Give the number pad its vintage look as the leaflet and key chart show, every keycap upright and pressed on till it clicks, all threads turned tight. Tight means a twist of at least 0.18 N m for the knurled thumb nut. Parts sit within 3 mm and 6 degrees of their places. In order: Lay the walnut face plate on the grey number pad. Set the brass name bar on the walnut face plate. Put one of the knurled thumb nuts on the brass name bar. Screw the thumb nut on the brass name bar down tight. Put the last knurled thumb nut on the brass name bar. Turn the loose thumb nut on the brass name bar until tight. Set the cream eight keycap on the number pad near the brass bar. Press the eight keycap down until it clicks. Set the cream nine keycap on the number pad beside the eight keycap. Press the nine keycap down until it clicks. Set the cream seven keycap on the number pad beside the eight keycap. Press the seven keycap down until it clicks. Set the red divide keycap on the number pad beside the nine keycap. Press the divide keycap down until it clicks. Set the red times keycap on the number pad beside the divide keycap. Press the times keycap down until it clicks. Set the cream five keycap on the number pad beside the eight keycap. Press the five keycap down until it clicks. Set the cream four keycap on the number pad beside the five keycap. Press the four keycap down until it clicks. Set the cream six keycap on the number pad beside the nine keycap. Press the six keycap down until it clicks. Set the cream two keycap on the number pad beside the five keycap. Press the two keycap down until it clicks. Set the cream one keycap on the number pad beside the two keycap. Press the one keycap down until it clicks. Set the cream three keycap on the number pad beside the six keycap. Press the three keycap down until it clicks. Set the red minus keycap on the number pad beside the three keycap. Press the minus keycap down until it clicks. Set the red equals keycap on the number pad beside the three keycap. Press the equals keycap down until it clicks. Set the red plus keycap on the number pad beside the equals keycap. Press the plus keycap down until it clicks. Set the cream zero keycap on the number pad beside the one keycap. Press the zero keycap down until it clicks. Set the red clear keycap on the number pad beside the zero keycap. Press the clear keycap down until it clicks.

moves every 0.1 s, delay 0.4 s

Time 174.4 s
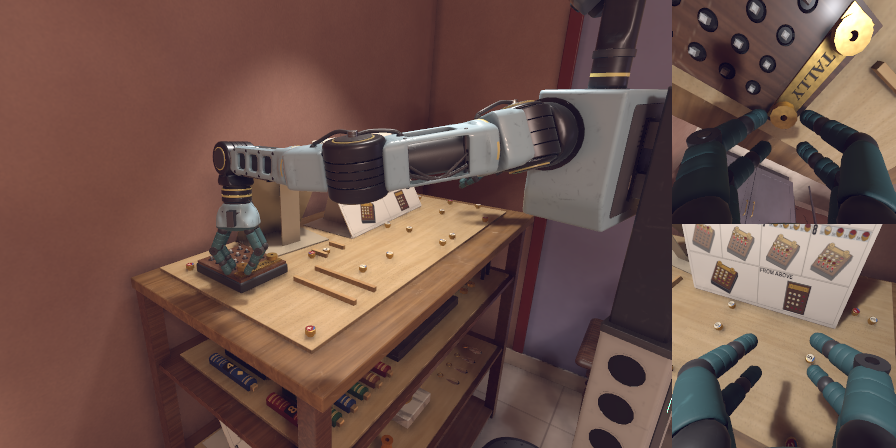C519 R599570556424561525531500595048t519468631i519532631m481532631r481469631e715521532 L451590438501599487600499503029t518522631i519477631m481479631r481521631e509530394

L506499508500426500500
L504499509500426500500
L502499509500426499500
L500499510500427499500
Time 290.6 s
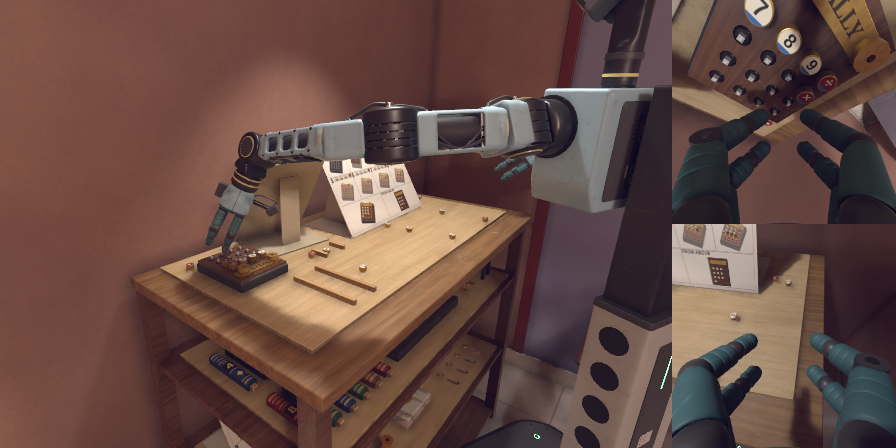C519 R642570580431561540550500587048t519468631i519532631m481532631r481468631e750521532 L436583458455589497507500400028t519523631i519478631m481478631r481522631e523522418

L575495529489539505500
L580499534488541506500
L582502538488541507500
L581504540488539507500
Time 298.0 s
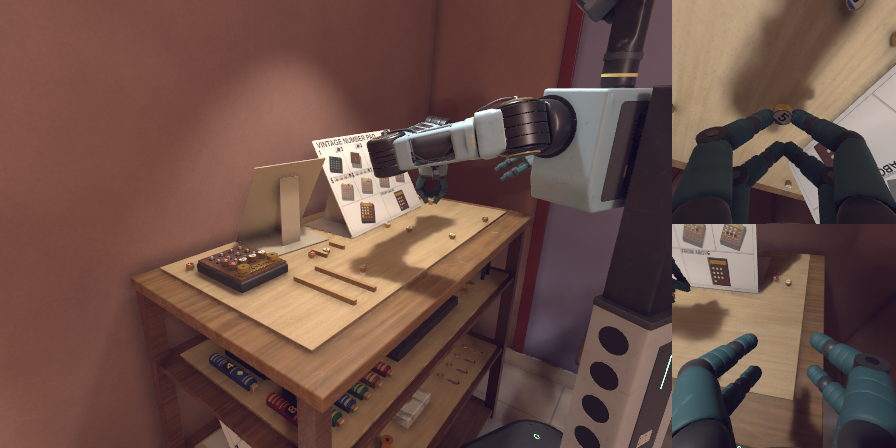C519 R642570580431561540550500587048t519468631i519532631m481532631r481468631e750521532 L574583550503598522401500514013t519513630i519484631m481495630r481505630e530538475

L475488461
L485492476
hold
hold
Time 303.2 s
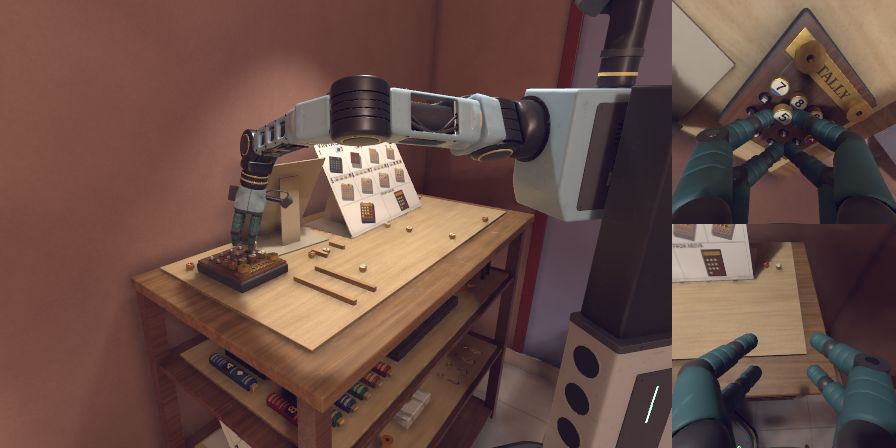C519 R653570560441561553567500575048t519468631i519532631m481532631r481468631e750521491 L446586462477597500507502400013t519513631i519484630m481495630r481505630e510512408

hold
L500500501
L499502502500501500500
L499503503
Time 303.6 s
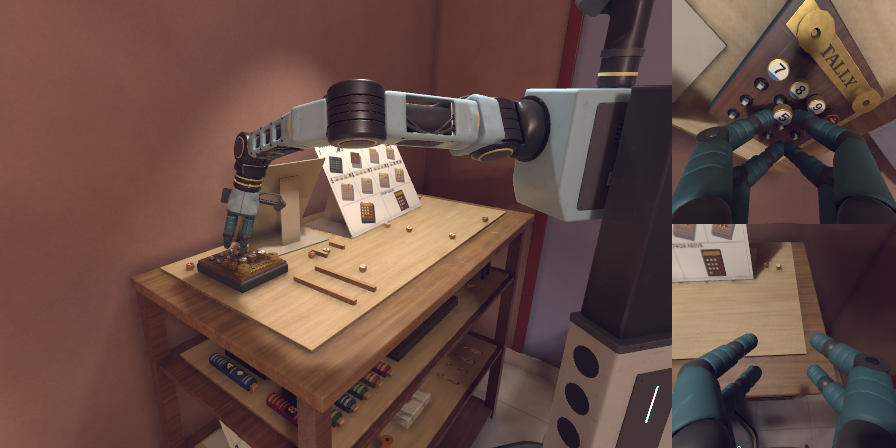C519 R653570560441561553567500575048t519468631i519532631m481532631r481468631e750521491 L444587462475597498508500400013t519513631i519484630m481495630r481505630e509513410

L500504502
L501504501
L501505500
L501506499
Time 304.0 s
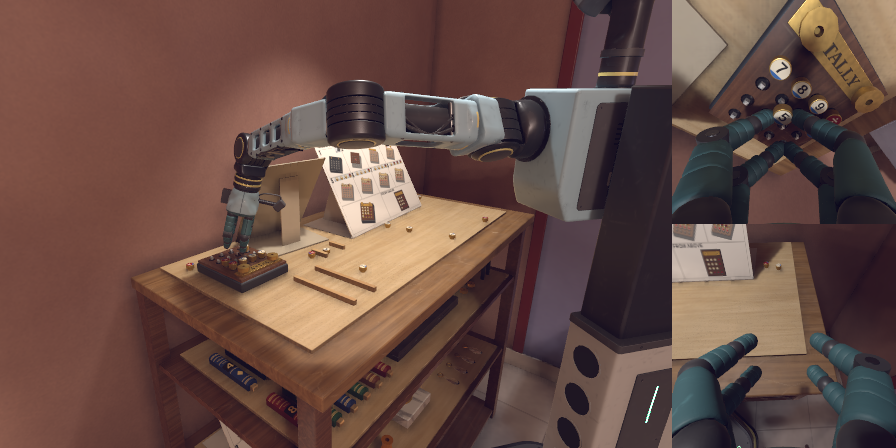C519 R653570560441561553567500575048t519468631i519532631m481532631r481468631e750521491 L443587462475597498507500400013t519513631i519484630m481495630r481505630e509513411

L501507499
L501506499
hold
hold
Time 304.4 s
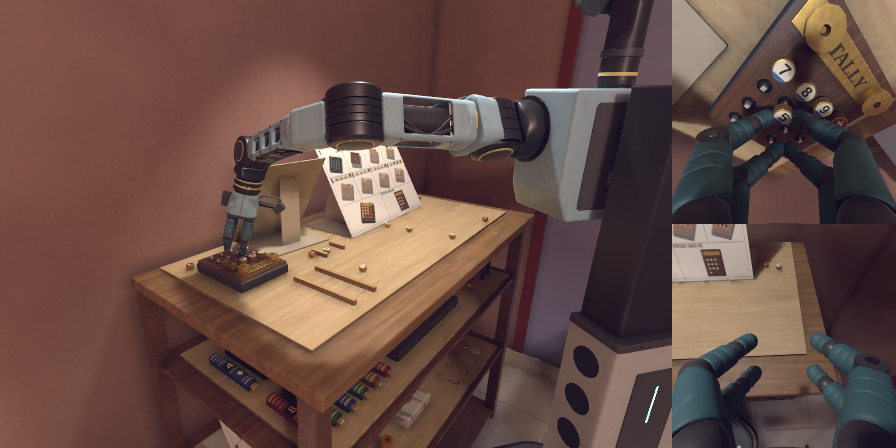C519 R653570560441561553567500575048t519468631i519532631m481532631r481468631e750521491 L443589463475597498507500400013t519513631i519484630m481495630r481505630e508514412

hold
hold
hold
Lt500491497i500515494m500513493r500487494
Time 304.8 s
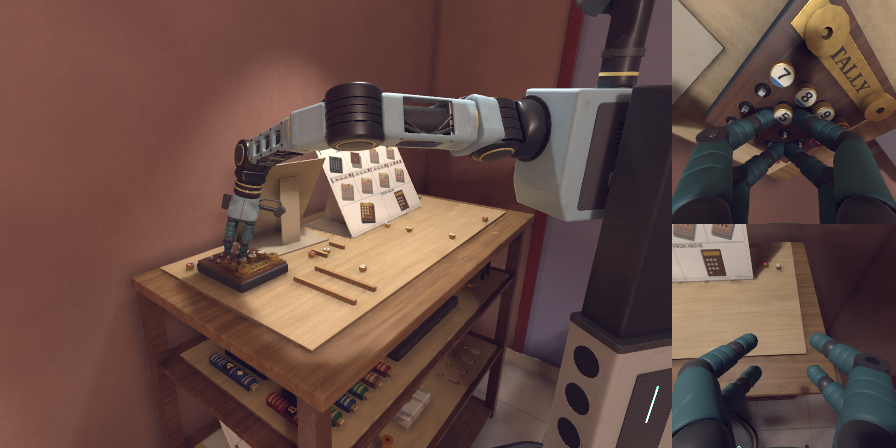C519 R654570560441561553567500575048t519468631i519532631m481532631r481468631e750521491 L443591463475597498507500400013t519513631i519484630m481495630r481505630e508514412

L501498500t500497499i500505498m500505498r500496498
Lt500501500i500499500m500499500r500501500
L501497499t500503500i500497500m500497500r500503500
L501495499t500505500i500495500m500495500r500505500
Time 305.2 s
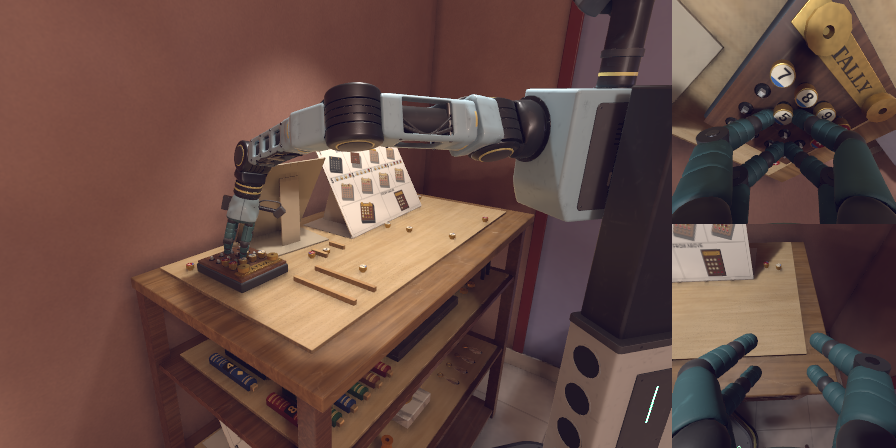C519 R653570560441561553567500575048t519468631i519532631m481532631r481468631e750521491 L443591463475597498507500400013t519513631i519485630m481495630r481505630e508514412

L501493499t500509499i500489500m500486500r500513500
L501489501t500507499i500492500r500513500
L501486503t500503500i500498500m500489500
L500488509i500502500
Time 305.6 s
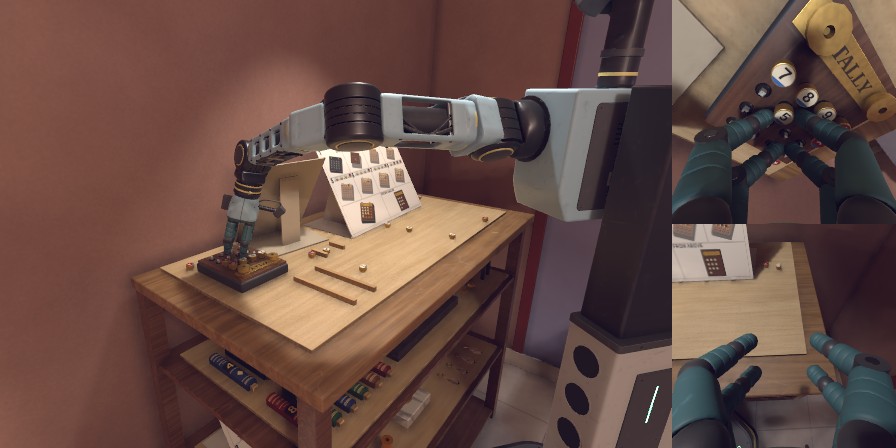C519 R653570560441561553567500575048t519468631i519532631m481532631r481468631e750521491 L443591463475597498507500400018t519516631i519482630m481492631r481508631e508514412

L500492514
L500496516t500499500
L500499513
L500501508500500500500
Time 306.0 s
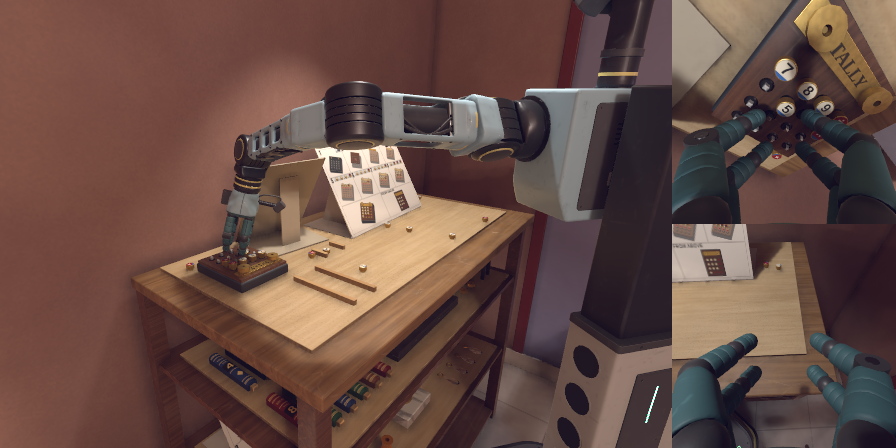C519 R653570560441561553567500575048t519468631i519532631m481532631r481468631e750521491 L443588464475597498507500400032t519523631i519475631m481480631r481520631e508514412

L501504503
L500512501
L499519499
L499518499
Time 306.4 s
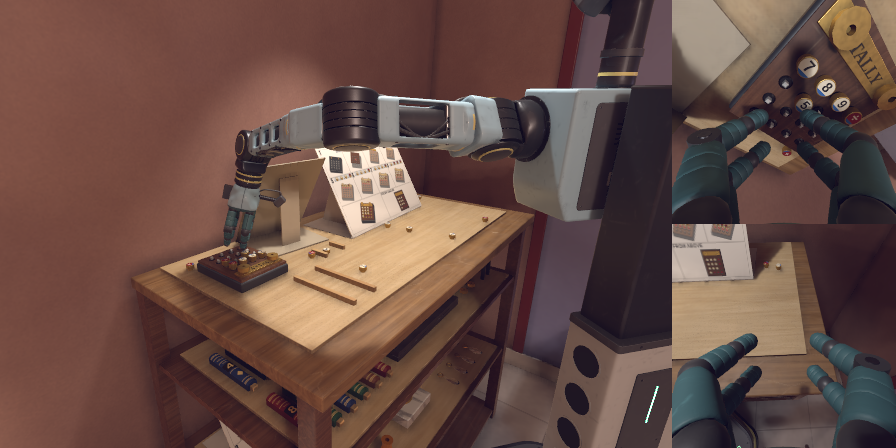C519 R653570560441561553567500575048t519468631i519532631m481532631r481468631e750521491 L443586468475597498507500400029t519522631i519477631m481478631r481521631e507515414

L499515500
L499499502t501502502
L500484502t501504503
L500481501
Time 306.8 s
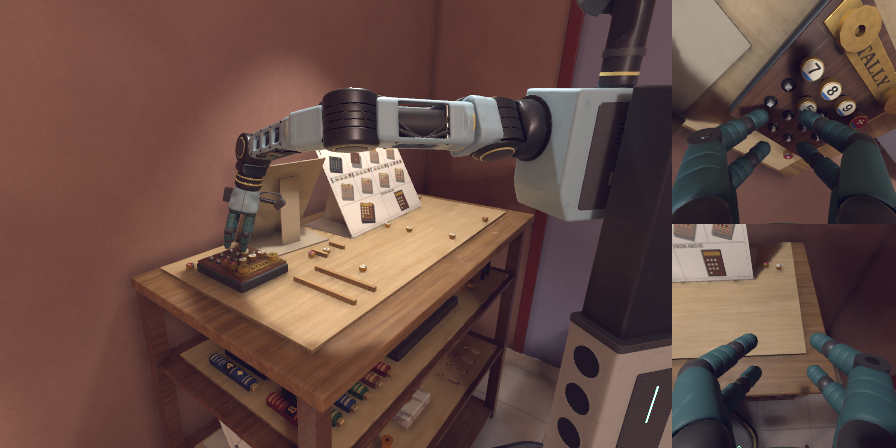C519 R654570560441561553567500575048t519468631i519532631m481532631r481468631e750521491 L443588469475597498507500400027t518521630i519478631m481478631r481521631e507516416

L501482499
L503489498t500499500
hold
Lt500499499
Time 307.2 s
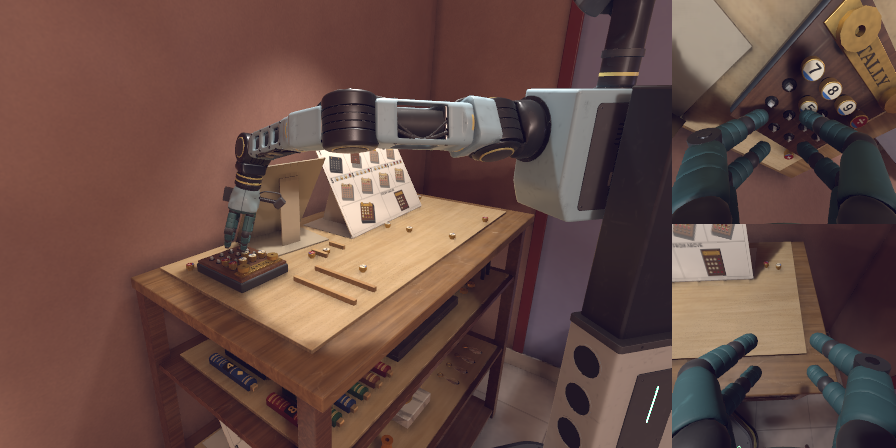C519 R654570560441561553567500575048t519468631i519532631m481532631r481468631e750521491 L443588469476597497507499400028t518522631i519478631m481478631r481521631e506516416

hold
hold
hold
L502499500
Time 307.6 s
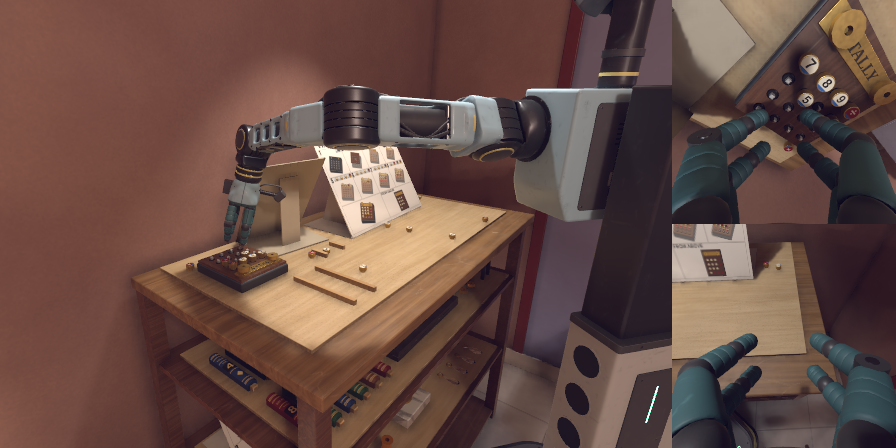C519 R654570560441561553567500575048t519468631i519532631m481532631r481468631e750521491 L443584469475597498507500400029t519523632i519478631m481478631r481521631e507515415

L503499500
hold
hold
hold
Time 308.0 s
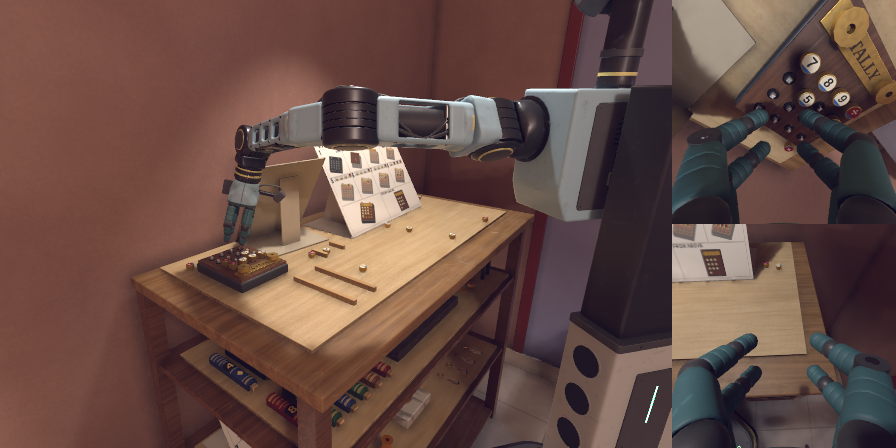C519 R653570560441561553567500575048t519468631i519532631m481532631r481468631e750521491 L443584469475597498507500400028t519522631i519478631m481478631r481521631e507515415

L508497496497509499500t500506500i500494500m500493500r500507500
L517495494494520499500e505498487
L529495490490535497500e508493481
L538497487487546496500
L545500484485554495500
